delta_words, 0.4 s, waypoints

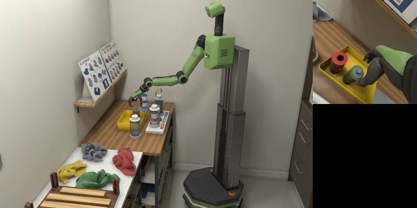R -175 968 2431, 0 100 0, -100 0 1, 67, tips 15 5 125, 24 87 125, 6 88 126, -10 40 66. Base. Camera 1141, 0 37 93, 100 1 0

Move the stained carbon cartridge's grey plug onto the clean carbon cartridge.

R down 16 near 3 ccw 1 close 25t500512500i500486500m500486500r500500500 B500500500
